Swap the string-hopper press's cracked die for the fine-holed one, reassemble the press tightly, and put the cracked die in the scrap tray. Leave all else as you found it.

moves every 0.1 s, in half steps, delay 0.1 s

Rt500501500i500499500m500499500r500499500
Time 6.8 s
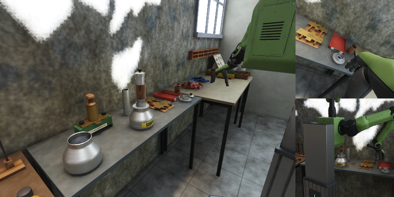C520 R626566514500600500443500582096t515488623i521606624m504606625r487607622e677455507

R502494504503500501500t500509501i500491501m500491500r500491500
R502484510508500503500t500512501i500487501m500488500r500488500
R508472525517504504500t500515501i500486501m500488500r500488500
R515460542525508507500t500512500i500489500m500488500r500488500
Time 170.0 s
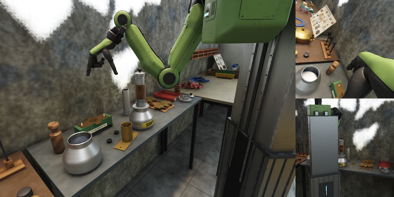C520 R456527417500600500400500491071t515488623i515604624m506544574r490541566e525534421

B501502446
B501502453
B502502461
B502502468
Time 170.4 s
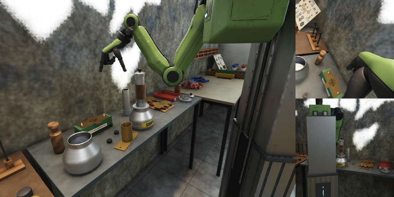C520 R463527436500600500400500506071t515488623i515604624m506544574r490541566e532534430

R499500498 B502502476
B501502485
R499500498 B501502493
hold
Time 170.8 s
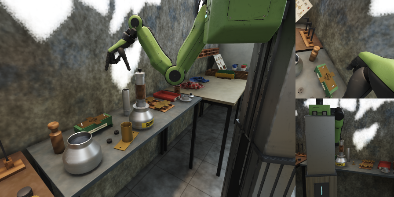C520 R466527444500600500401500512071t515488623i515604624m506544574r490541566e536534433

hold
hold
hold
hold
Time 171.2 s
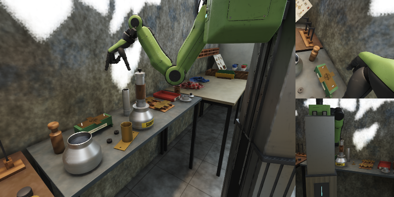C520 R466527443500600500401500512071t515488623i515604624m506544574r490541566e536534433

hold
B500500500
R500508500e500508500
R500524500e500524500
R500540500e502540499
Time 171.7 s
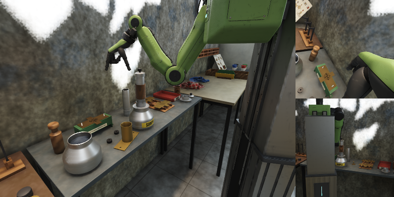C520 R466527444500600500401500512071t515488623i515604624m506544574r490541566e536534433

R500552500e504546499
R500554500e507548499
R500548500e504546499
R500544500e500544500
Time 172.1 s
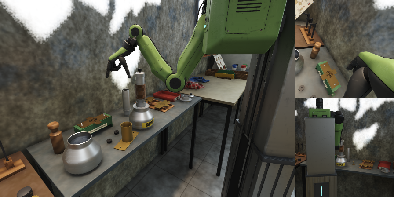C520 R466539443500600500401500512071t515488623i515604624m506544574r490541566e537546433

R500540500e497542500
R500530500e491538502
R500514500e490522501
hold
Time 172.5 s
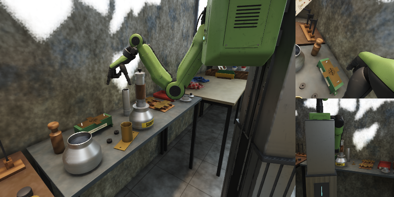C520 R466546443500600500401500512071t515488623i515604624m506544574r490541566e536552433

hold
hold
hold
R487502501t500503501i500496501
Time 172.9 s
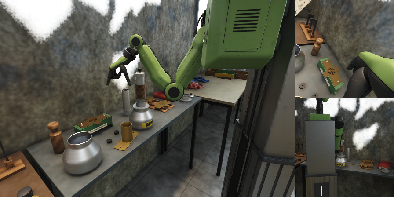C520 R466546443500600500401500512071t515488623i515604624m506544574r490541566e535553434

R472504501t500511501i500488501
R449508502i500488500
R429516504498498501500t500512500i500492499
R408520504t500511500
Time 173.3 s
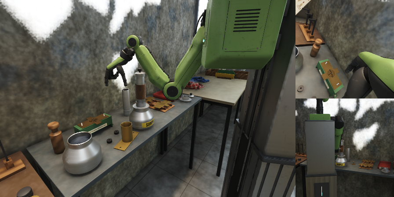C520 R460547444500600499401500512055t515497625i515592626m506544574r490541566e533551434

R395526504t500506500i500495500
R392536504498498501500t500502500i500498500
R398548501t500509500i500489500m500500499r500500499
R416570499t500502500i500498500m501500500r500499500
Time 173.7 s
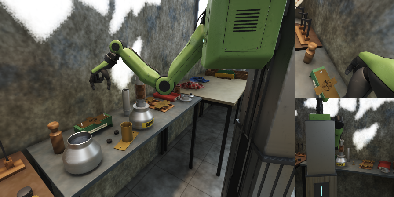C520 R440552445500600499401500511044t515506624i515587625m506544574r490541566e523545434

R439590497t500510500i500490500m500500499r500500499
R462606499t500497500i500503500m500500501r500500501
R480608499t500497500
R494594500
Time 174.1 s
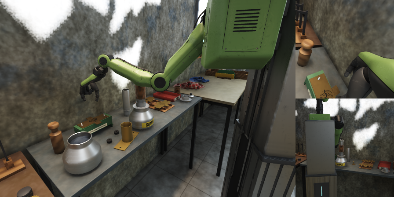C520 R426570444500600498401500510034t515513625i515580625m506544574r490540565e519542435

R502576499
R504554499i500501500
R504538499
R503520500
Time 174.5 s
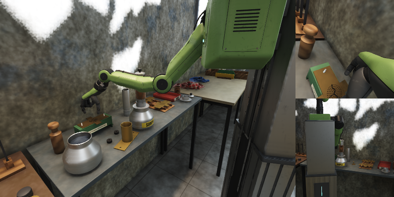C520 R425586444500600498401500510041t515509625i515585625m506544575r490540566e522544434

R501506502500500500500
hold
hold
R503510500
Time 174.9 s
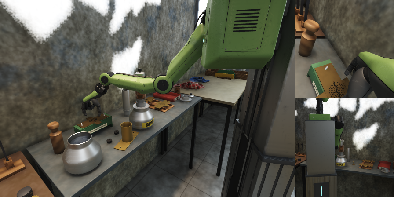C520 R426589444500600498401500510041t515508624i515585625m506544575r490540566e522544434

R504520502
R504528502502500499500
R501526502
R500522500
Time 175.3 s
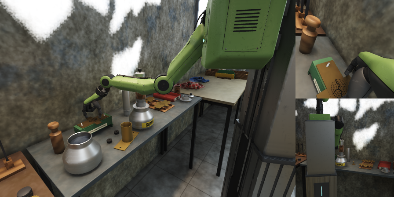C520 R426593445500600499401500510041t515508624i515585625m506544575r490540566e523545434

R500516500
R500510500
R500508500
hold
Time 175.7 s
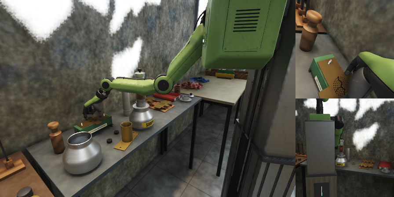C520 R426596445500600499401500510041t515508624i515585625m506544575r490540566e523545435

hold
Rt500504500i500495500
Rt500511500i500488500
Rt500511500i500488500
Rt500511500i500501500
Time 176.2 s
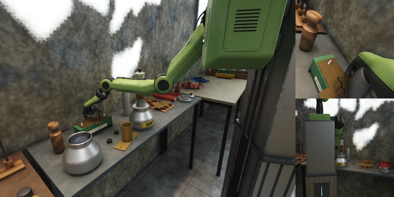C520 R426596445500600499401500510037t515511625i515582625m506544575r490540566e523545435

Rt501505500i501494500m500500499r500500499
Rt501515498i502483498m500500497r500500497
Rt502525495i503471495
Rt502528494i503469493m500500497r500500497
Rm500500497r500500497
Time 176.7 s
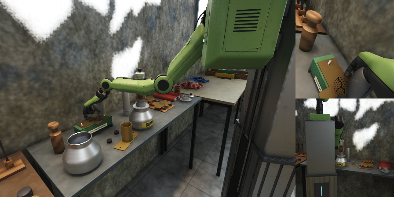C520 R426596445500600499401500511036t516512625i515582626m506544572r490540564e523545435

Rm500500497r500500497
Rm500500497r500500497
Rm500500497r500500497
hold
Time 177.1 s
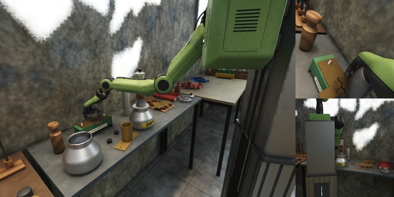C520 R426596445500600499401500511036t516512625i515582626m506544568r490540560e523545435

Rm500500497r500501497
R502500499
R503492497m500500497
R502482499500500500500m500501498r500501499
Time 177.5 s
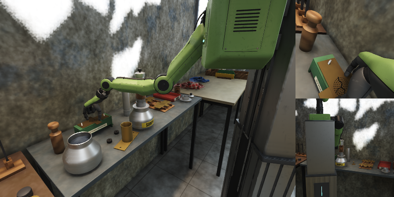C520 R426596445500600499401500510036t516512625i515582626m506544564r490541557e523545435

R500470500
R500468500
R500472500
R500482500
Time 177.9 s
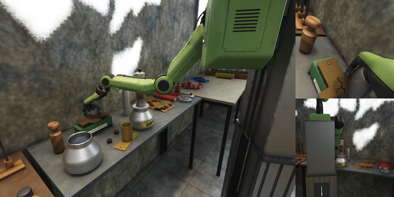C520 R426590445500600499401500510036t515512625i515581626m506545563r490542556e523545434

hold
hold
R492486497500500500500
R483470493500498500500
R470440489499498498500
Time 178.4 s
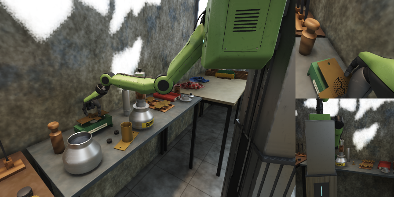C520 R425588444500600499401500510036t515512625i515581626m506545563r490542556e521544434

R460418490499496498500
R454396495
R459386501
R466376506
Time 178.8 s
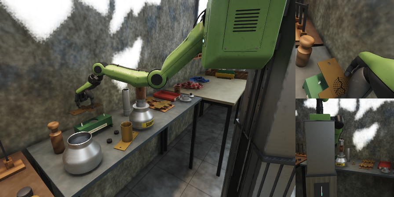C520 R417571443501600498400501508036t515512625i515581626m506545563r490542556e511534435

R473374508500502500500
R481374514500504500500
R491374521500506500500
R505376530500508500500
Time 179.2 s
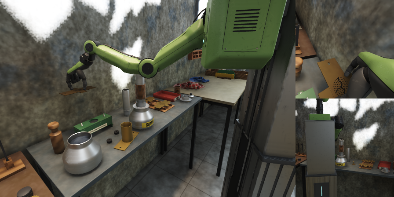C520 R412545445501600498400501510036t515512625i515581626m506545563r490542556e502521438

R514378538500512500500
R526386551500516500500
R535396562500520500500
R544408575501524502500
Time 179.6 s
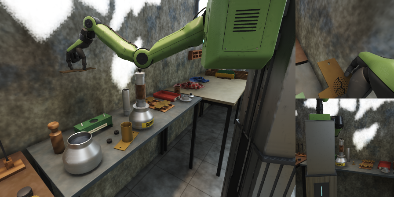C520 R414523453500600498402501518036t515512625i515581626m506545563r490542556e499514442

R550416584501526504500
R553422589501528507500
R558424588502530509500
R564426582501530510500
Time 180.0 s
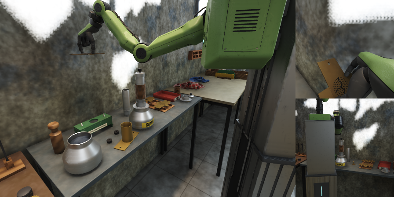C520 R424505469496600498407497536036t515512625i515581626m506545563r490542556e499509453

R570430580502530511500
R572468583505532509500
R575510589507532508500
R578536589510532505500
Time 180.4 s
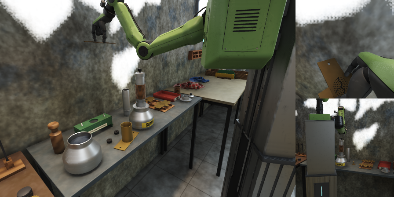C520 R440494489488599503419489558036t515512625i515581626m506545563r490542556e507510468

R583540587512534505500
R590542578512534505500
R589546568511534504500
R576570556500538500500
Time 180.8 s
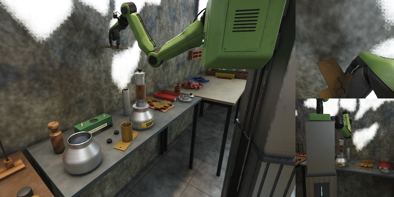C520 R457502507486598514436480574036t515512625i515581626m506545563r490542556e523521481

R556596546489540496500
R542610543482542495500
R535612541482542495500
R537614539485540495500
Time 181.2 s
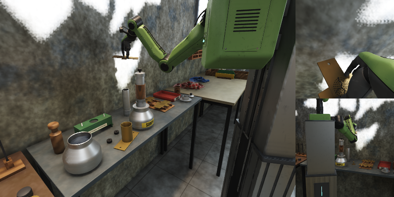C520 R468522516491599510460488591036t515512625i515581626m506545563r490542556e537529486

R537612539488534495500
R538612538493528495500
R540610537497524497500
R544610536499520496500
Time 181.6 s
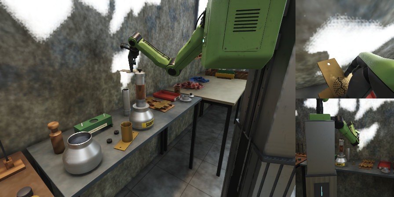C520 R475544523496600504480496598036t515512625i515581626m506545563r490542556e545534486

R549608535500518497500
R557606532500518497500
R562600531502516496500
R563594527503512497500
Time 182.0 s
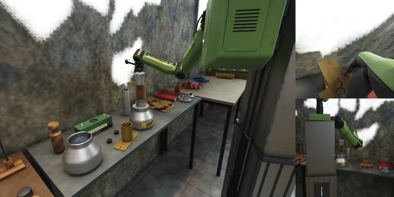C520 R487570532500600504496496600036t515512625i515581626m506545563r490542556e560540486

R561584524503510497500
R553564518503508497500
R537542512502506499500
R525526507
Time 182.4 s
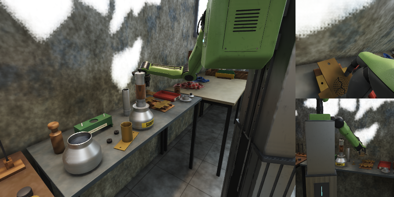C520 R498586537502600505503495600036t515512625i515581626m506545563r490542556e569541486

R517518504502502499500
R510508502
hold
hold
